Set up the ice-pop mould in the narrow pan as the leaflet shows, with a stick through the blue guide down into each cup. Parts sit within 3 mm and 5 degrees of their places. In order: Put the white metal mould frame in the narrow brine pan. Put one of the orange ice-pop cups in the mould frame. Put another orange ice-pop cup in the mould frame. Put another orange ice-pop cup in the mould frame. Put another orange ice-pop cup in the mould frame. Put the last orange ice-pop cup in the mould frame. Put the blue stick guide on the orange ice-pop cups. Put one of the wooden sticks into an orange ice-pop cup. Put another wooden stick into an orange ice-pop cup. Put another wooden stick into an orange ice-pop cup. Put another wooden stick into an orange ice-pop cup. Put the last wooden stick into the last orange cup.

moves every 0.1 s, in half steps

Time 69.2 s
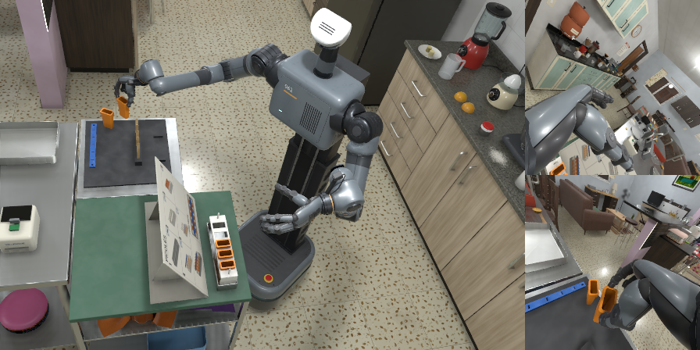C548 R414820619483597481430501571030t516513624i526575625m506544567r487541559e518794654 L550747446408516536534486593096t517513622i529394623m506393625r482393621e633808499

R518398487501496499500m500500497r500501498e480478508
R532406473501494499500e484484504
R553426457500490500500e496494504
R570450443500488500500i499487498m500501498r500501499e507502505
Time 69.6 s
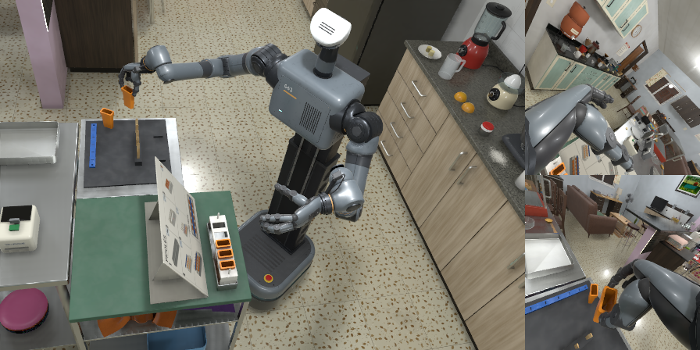C548 R423801612483597480426501567030t516513624i526575625m506544565r487542557e515791656 L550747446408516536534486593096t517513622i529394623m506393625r482393621e633808499

R579478435500486500500e515508502
R582496432499484499500e520510501
R583506431500484497500e518512499
R582510430501484499500e514510498
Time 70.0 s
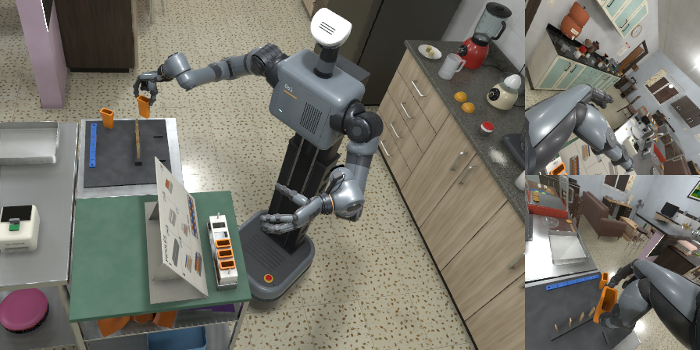C548 R441800597486597479419501558031t516513624i526575625m506545563r486542556e519793656 L550747446408516536534486593096t517513622i529394623m506393625r482393621e633808499

R579512427499484499500e507508496
R578510425499486499500e499508493
R571508429499486499500e494510484
R562508435499486499500e514554441
